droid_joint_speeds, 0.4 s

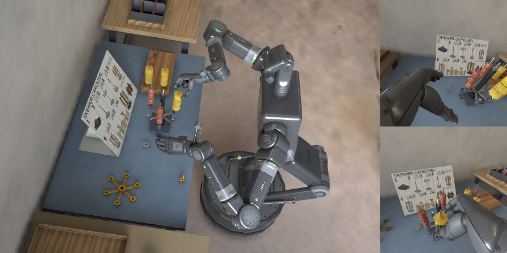R joints 110 23 -78 121 56 -101 140, 487 8 263, 36 49 -79, 80 -59 0, 20, tips 15 22 124, 15 69 125, 7 45 62, -10 43 56, -22 42 51. L joints 49 68 -20 125 76 -63 71, 484 220 215, 12 -69 -72, -99 -17 0, 96, tips 15 12 123, 21 -106 124, 4 -106 125, -13 -107 122, -28 -104 102. Torso joints 184. Base. Camera 463 1163 1626, -3 -58 -81, -99 -11 11

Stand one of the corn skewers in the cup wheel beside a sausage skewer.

[-0.02, -0.15, -0.02, -0.14, -0.05, 0.01, 0.00, 0.95, 0.000, 0.000, 0.000, 0.000, 0.000, 0.000, 0.000, 0.000, 0.000, 0.000, 0.000, 0.000, 0.000, 0.000, 0.000, 0.00, 0.00, 0.00, 0.00, 0.00, 0.00, 0.00, 0.00, 0.000, 0.000, 0.000, 0.000, 0.000, 0.000, 0.000, 0.000, 0.000, 0.000, 0.000, 0.000, 0.000, 0.000, 0.000, 0.000, 0.000, 0.000, 0.000]
